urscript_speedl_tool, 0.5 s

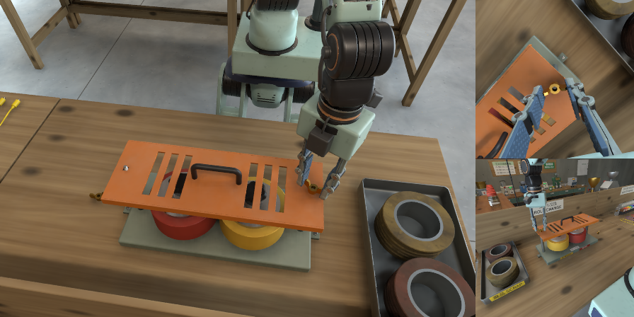R 151 520 369, 0 100 -1, 78 0 -63, 38. Base. Camera 729, 1 77 63, 100 -1 0

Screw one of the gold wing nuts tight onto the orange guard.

speedl(in_tool([0.000, 0.000, 0.001, -0.01, 0.00, 2.18]), a=5)
rq_move(203)
set_base([0.000, 0.000, 0.000])
